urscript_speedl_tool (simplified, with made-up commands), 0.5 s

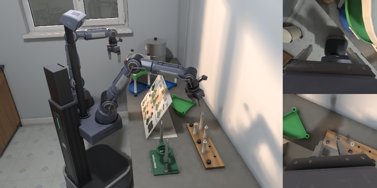R 315 738 1180, 29 94 19, 55 0 -84, 42. L -241 678 1791, 0 100 0, 71 0 -71, 110. Base. Camera 936, -1 49 87, 100 3 0

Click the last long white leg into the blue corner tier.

right: speedl(in_tool([-0.051, 0.070, 0.036, 0.04, 0.05, -0.10]), a=5)
right: rq_move(158)
left: speedl(in_tool([0.000, 0.001, 0.000, 0.00, 0.00, 0.00]), a=5)
left: rq_move(0)
set_base([0.000, 0.000, 0.000])
